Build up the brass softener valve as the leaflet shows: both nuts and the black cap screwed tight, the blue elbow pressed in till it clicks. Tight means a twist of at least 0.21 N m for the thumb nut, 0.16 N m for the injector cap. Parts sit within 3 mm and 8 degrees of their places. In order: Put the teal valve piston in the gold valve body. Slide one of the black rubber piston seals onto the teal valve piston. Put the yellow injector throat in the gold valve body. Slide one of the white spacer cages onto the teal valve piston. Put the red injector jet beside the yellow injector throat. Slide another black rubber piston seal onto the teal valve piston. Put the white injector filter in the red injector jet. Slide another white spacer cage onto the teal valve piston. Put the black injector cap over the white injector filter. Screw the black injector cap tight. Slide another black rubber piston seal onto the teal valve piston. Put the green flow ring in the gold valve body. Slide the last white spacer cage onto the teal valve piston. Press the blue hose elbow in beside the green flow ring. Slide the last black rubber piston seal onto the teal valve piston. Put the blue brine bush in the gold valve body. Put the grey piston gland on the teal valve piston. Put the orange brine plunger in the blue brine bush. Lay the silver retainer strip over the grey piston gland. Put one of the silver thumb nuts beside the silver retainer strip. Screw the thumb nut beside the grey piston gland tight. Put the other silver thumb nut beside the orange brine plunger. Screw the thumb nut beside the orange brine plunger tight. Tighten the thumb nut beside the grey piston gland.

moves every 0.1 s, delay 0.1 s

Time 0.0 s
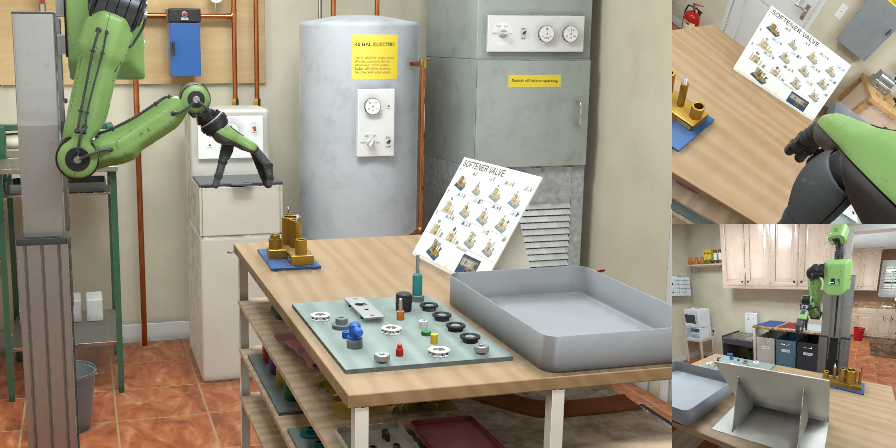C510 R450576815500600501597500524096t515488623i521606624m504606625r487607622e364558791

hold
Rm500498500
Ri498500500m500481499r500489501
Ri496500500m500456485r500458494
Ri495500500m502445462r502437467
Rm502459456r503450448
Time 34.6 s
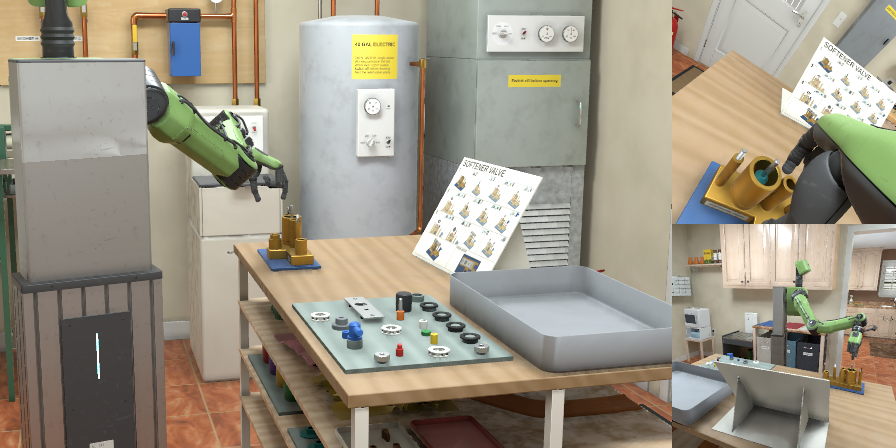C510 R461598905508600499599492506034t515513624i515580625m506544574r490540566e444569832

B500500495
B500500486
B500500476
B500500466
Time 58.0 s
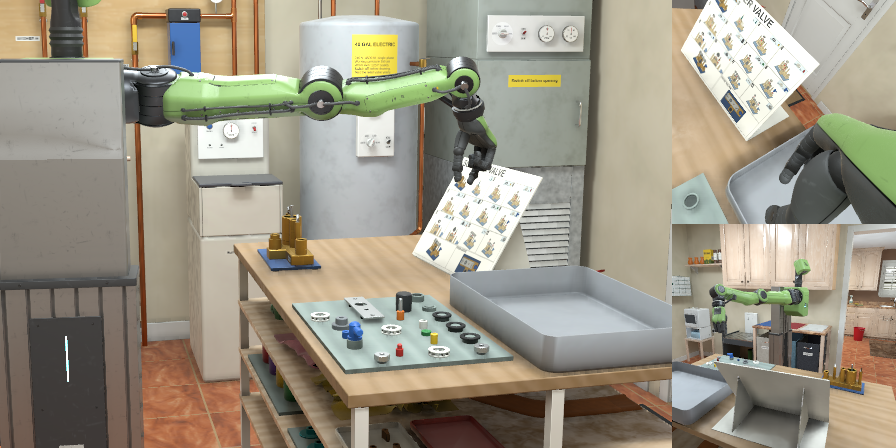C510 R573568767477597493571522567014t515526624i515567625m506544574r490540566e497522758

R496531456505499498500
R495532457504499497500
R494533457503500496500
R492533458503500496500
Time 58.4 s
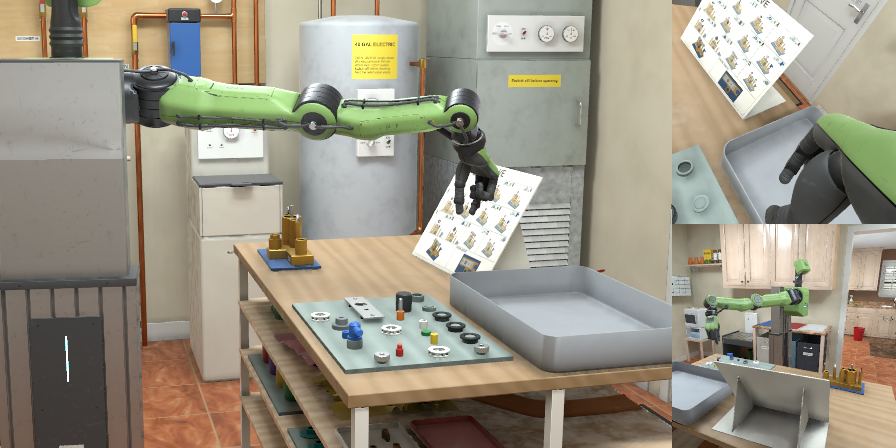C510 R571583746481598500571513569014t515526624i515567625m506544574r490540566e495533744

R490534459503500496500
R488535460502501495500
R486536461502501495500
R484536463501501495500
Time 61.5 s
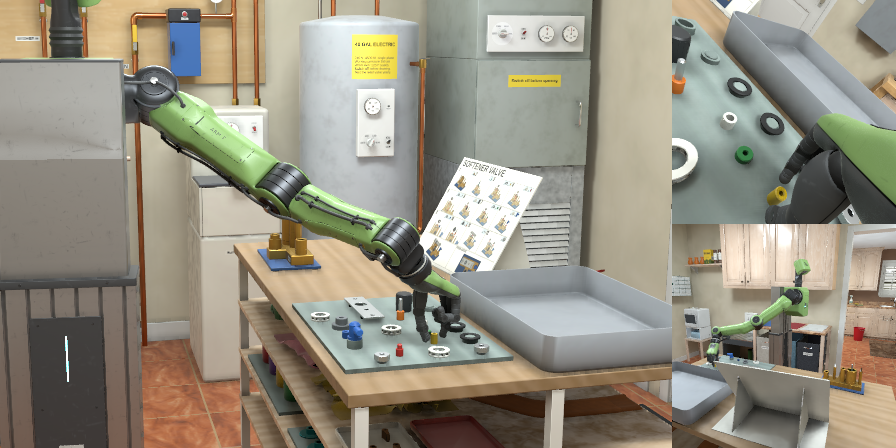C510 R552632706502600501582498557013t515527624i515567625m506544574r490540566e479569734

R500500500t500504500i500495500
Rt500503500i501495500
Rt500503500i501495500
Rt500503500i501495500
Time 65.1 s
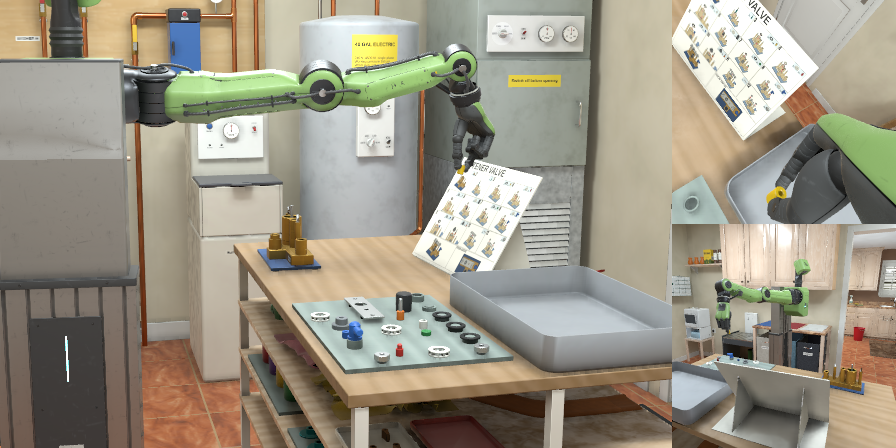C510 R572559782475595481574532559003t515533624i516557625m506544567r490541560e497517768

R488491553493501501500
R486495553493501501500
R484497552493501500500
R482498552493501499500
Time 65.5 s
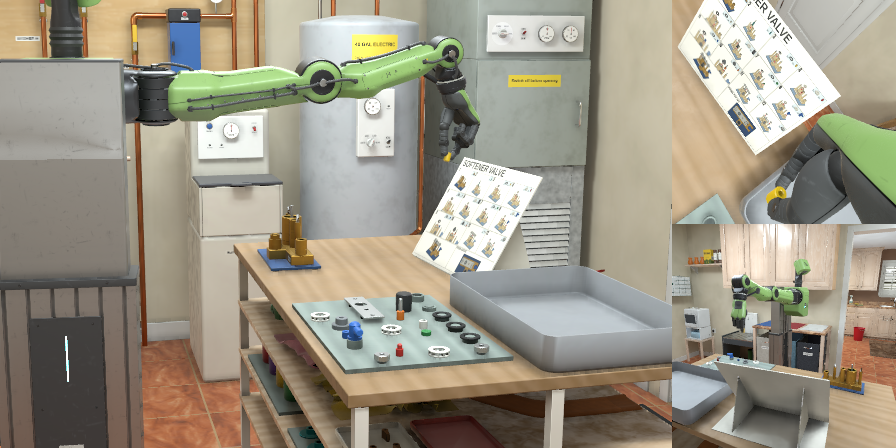C510 R567556801473592473575538554003t515533624i516557625m506544567r490541560e495516780

R480499552493502498500
R479501551494502498500
R477502550495501497500
R476503549495501496500
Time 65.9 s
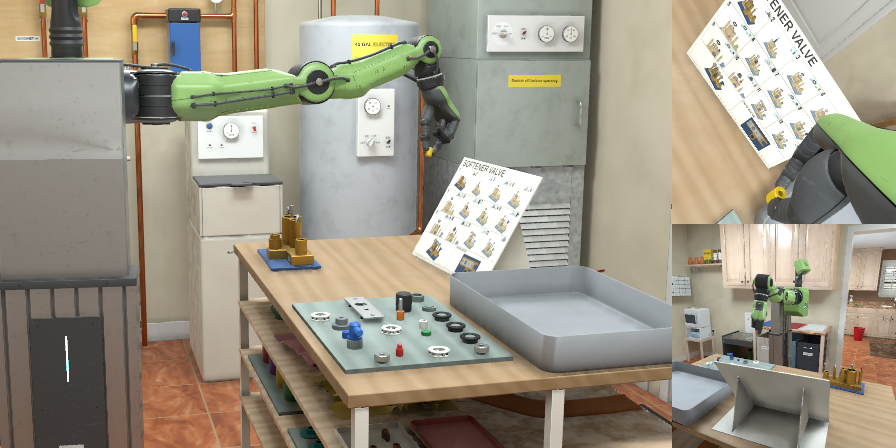C510 R557557826476590463578541548003t515533624i516557625m506544567r490541560e489519797

R474505548496501496500
R472508546497501496500
R470509545497500496500
R468511543498500495500
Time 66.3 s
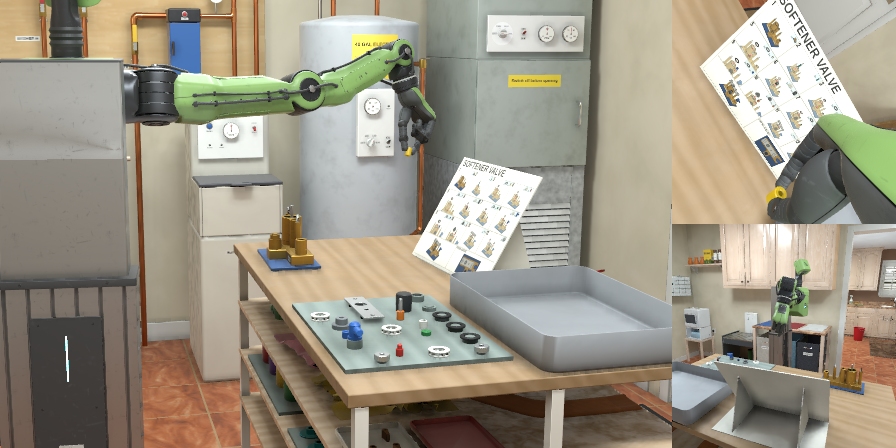C510 R546560846481589458581538545003t515533624i516557625m506544567r490541560e483526809

R467513542498500495500
R465515540499500495500
R464516538500499495500
R463517535501499495500
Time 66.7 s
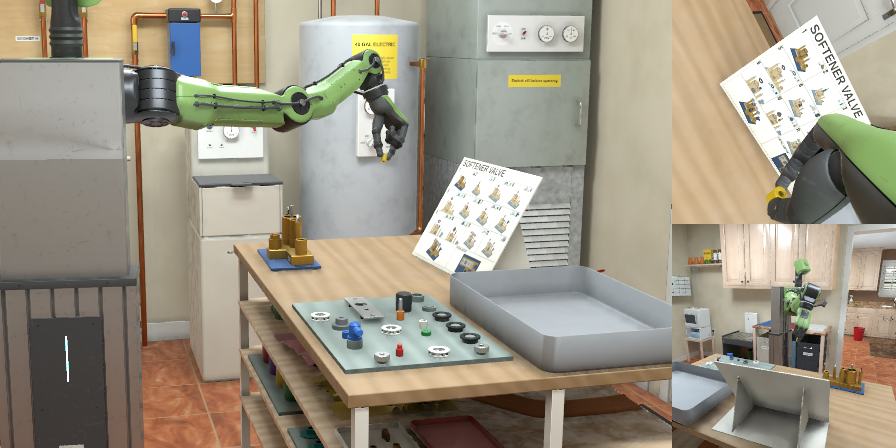C510 R531566863488589457583533545003t515533624i516557625m506544567r490541560e476536817

R462519533503499495500
R461520531503499495500e483527509
R459522529504498495500
R459522527505498496500
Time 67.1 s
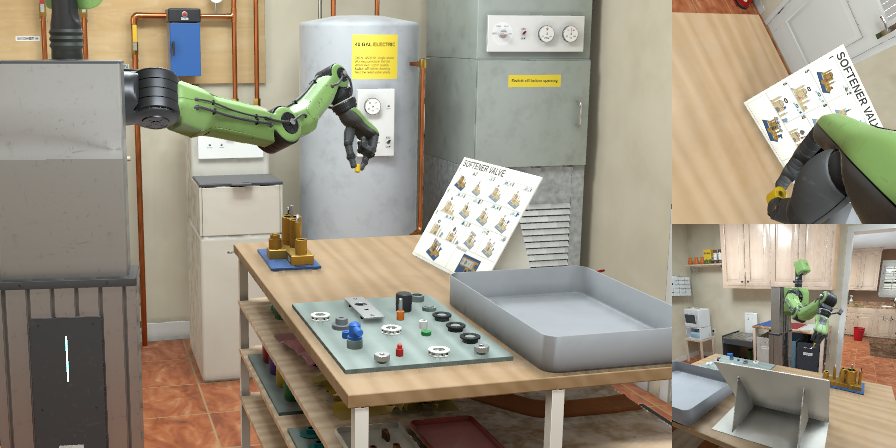C510 R515575877497592461585524548003t515533624i516557625m506544567r490541560e468548820

R457525524506498497500
R457525522507497497500
R457526519508496497500
R456526516509496498500
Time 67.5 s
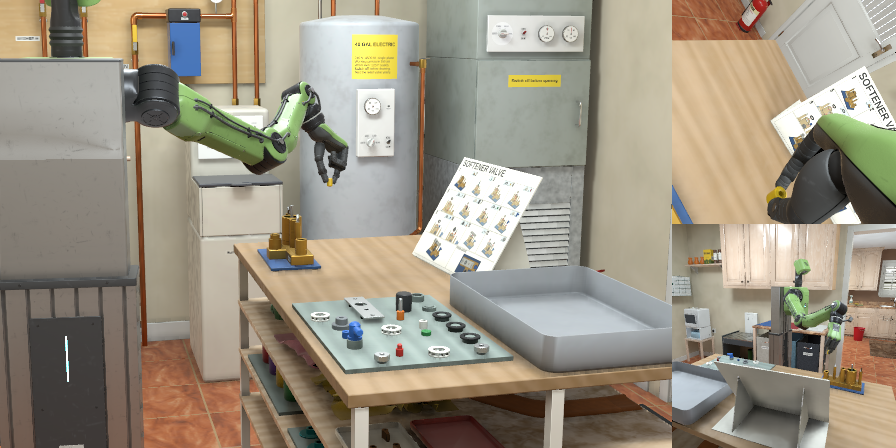C510 R499585886502595468584515553003t515533624i516557625m506544567r490541560e463558820

R455527513510496499500
R454528511511496500500
R454529508512495501500
R457531505512495502500
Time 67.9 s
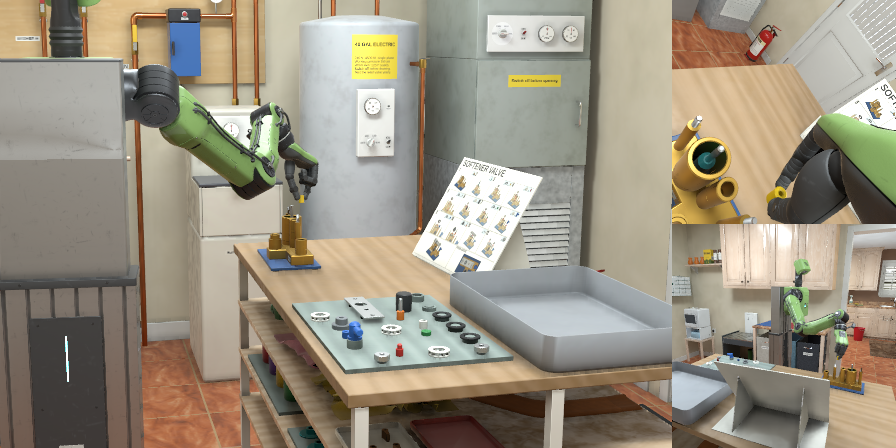C510 R478598892506599486580504560003t515533624i516557625m506544567r490541560e455575814

R462535502511495503500i500495499m500500499r500500499
R471535500509495503500
R480531499506497503500
R489521499503498502500
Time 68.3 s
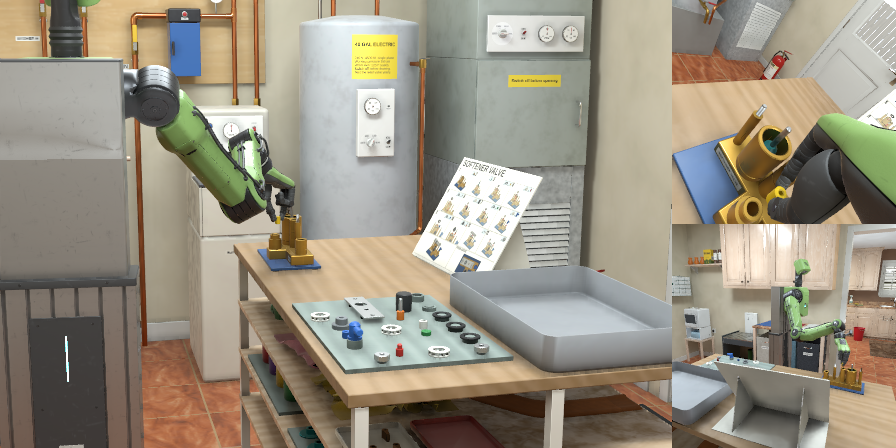C510 R465612892503600499576498565003t515533624i516558626m507544566r490541559e451586805

R495510499
hold
hold
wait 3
R499500500
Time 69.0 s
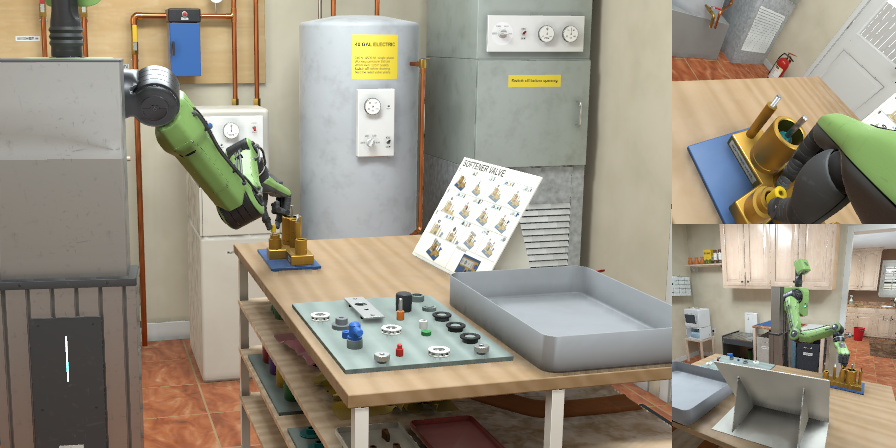C510 R464615892502600500575498566003t515533624i516558626m507544566r490541559e451587804

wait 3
R502501501501501500500
R505501502501502500500
hold
hold
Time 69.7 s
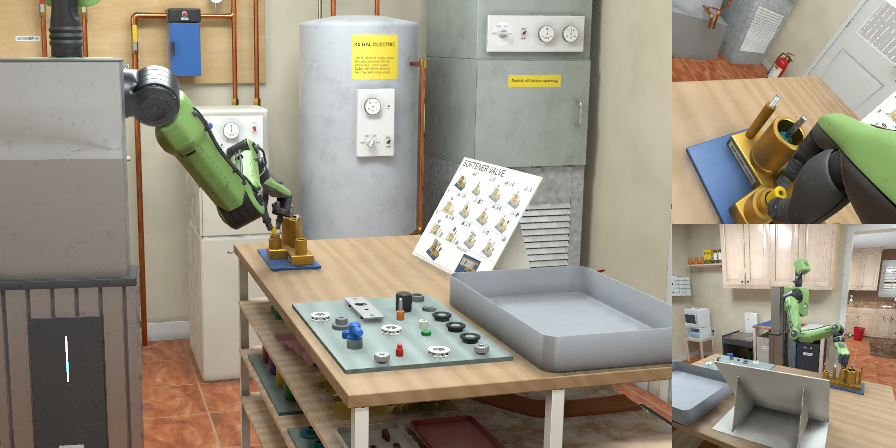C510 R465615892502600501576498565003t515533624i516558626m507544566r490541559e451587804

hold
R500501500
R500502500
R500503500
R499503500
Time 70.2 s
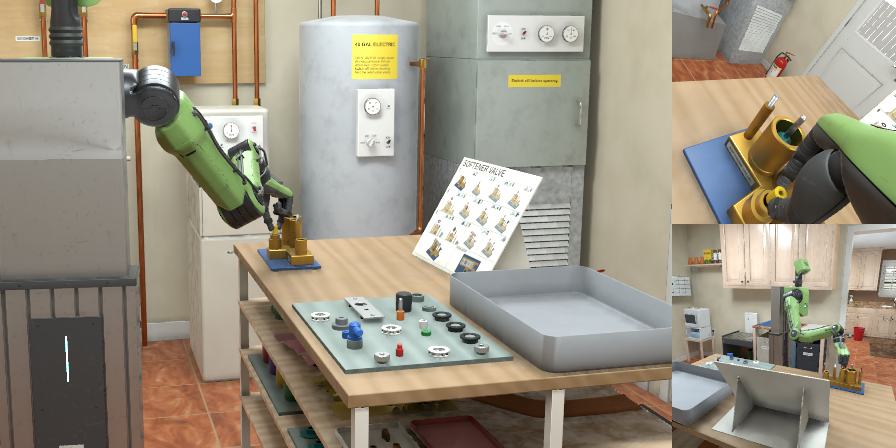C510 R465616892502600501576498565003t515533624i516558626m507544566r490541559e451587804

R499503500500499500500t499505499i501494498
R500503500
hold
hold
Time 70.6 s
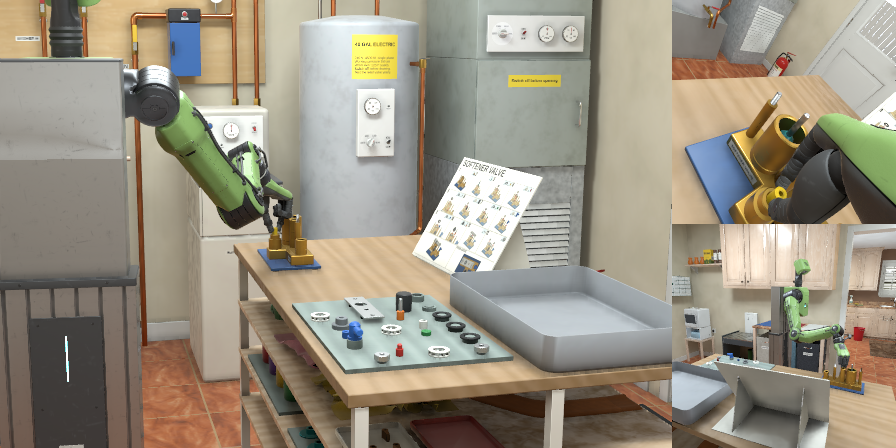C510 R465617892502600501576498565003t514533624i516557625m507544566r490541559e451587803

Rt502507498
hold
hold
R500502500
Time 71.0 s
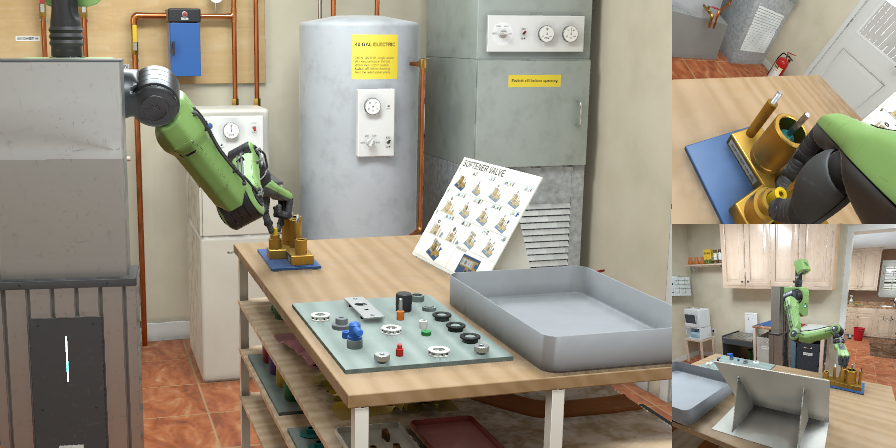C510 R465617892502600501576498565002t515533624i516558626m507544566r490541559e451587803

R500503500t501504499i501496499
Rt500501500i500499500
Rt500499500i500501500
Rt500498500i500502500
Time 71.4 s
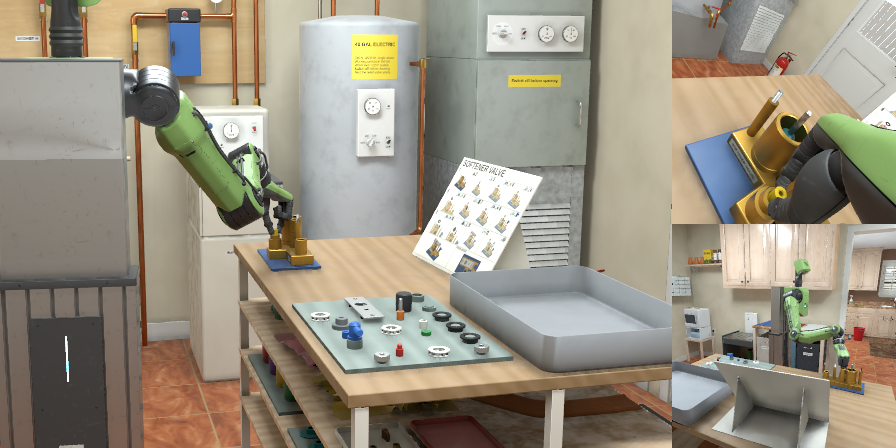C510 R465618892502600501576498565004t515533624i516558626m507544566r490541559e451587803

Rt500497500i500503500
Rt500496500i499504500
Ri499506500m500499503r500499503
Rm500499505r500499505
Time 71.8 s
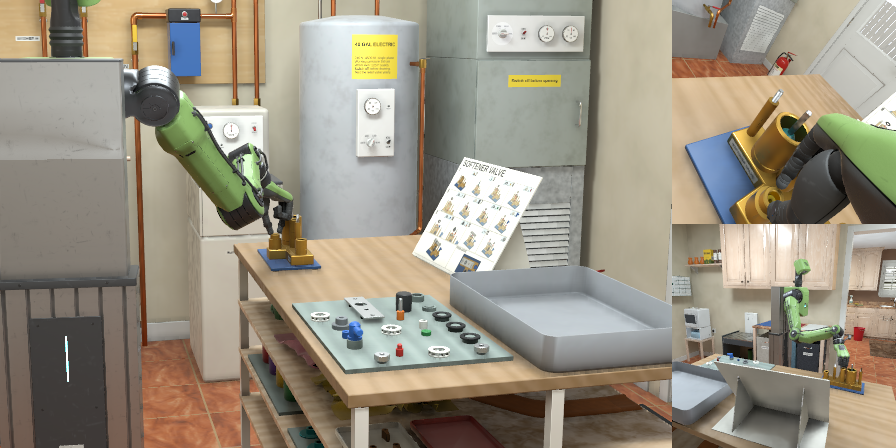C510 R465618892502600501576498565008t514530624i516561626m507544566r490541559e451587803

Rm500500505r500499505
Rm500500505r500500504
Rm500500502
Rm500500502
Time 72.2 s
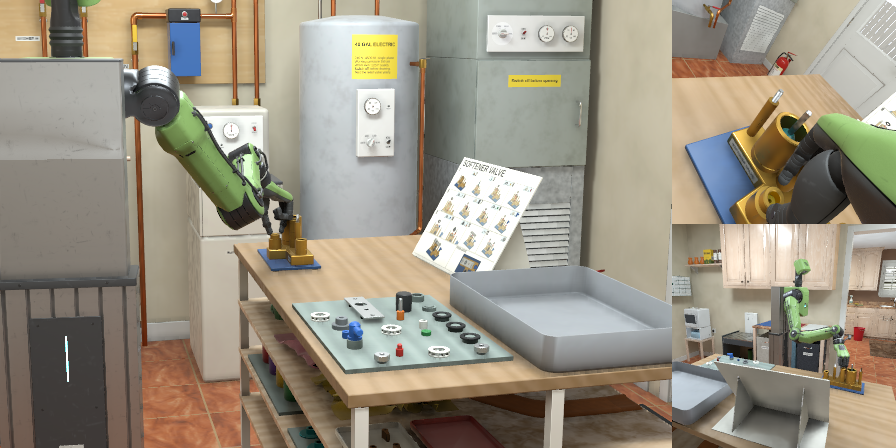C510 R465618892502600501576498565012t514528624i515566626m507543572r490540564e451587803

hold
hold
R499493500
R498487498500501500500t501497500i500503500
R491488489500500499500t501488500i500512500
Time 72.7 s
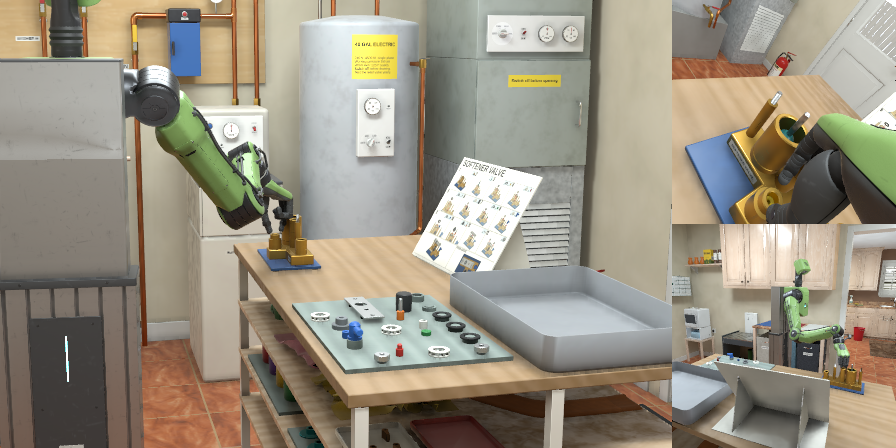C510 R465615892502600501576498565013t515527624i515567626m507543574r490540566e451587804

R483494479500497499500t501486500i500514500
R477504468500494498500t500489500
R475511462500493499500
R475515460500493499500
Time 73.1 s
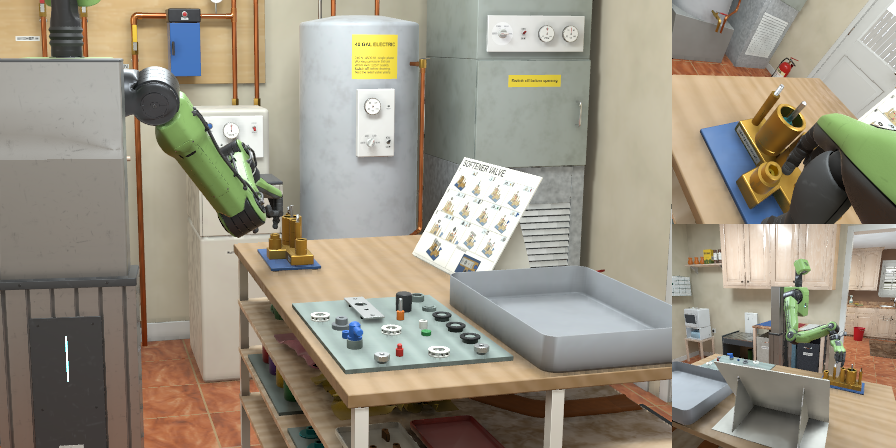C510 R457616880504600502571496570033t515514624i515580626m507543574r490540566e453592792

R477514462499493500500
R481512468499494500500
R485509477499496501500
R491505488
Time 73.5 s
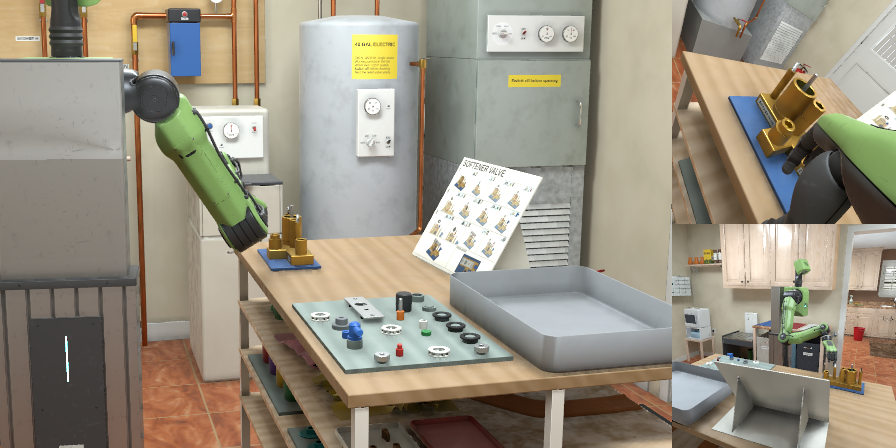C510 R449620866504600502565496576034t515513624i515580626m507543574r490540566e454596779

R496502496
hold
hold
hold
B500500495
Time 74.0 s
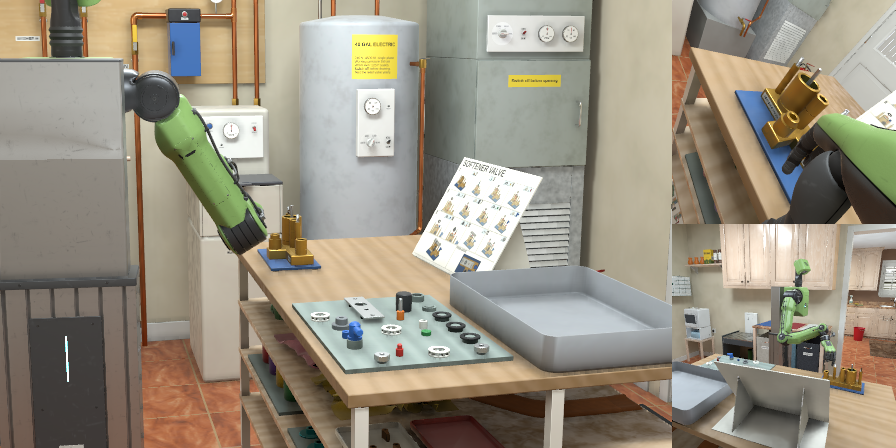C510 R448621865503600501565497576034t515513624i515580626m507543574r490540566e454596778

B500500486
B500500475
B500500465
R501500499 B500500455
